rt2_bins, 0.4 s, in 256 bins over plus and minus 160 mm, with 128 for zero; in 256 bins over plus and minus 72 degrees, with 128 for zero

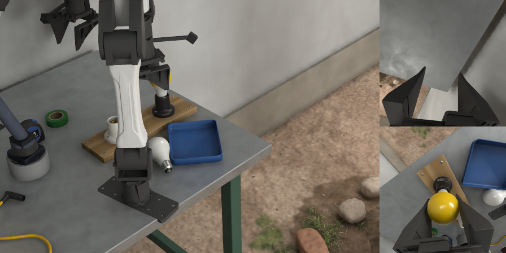R 362 -153 914, -1 -1 -100, -52 -85 1, 58. L 389 225 918, -6 2 -100, 0 100 2, 75. Camera -745 -1097 1771, 65 51 -57, 58 -81 -6

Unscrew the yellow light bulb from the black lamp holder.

0 128 129 128 128 128 129 8 128 128 128 128 128 128 0
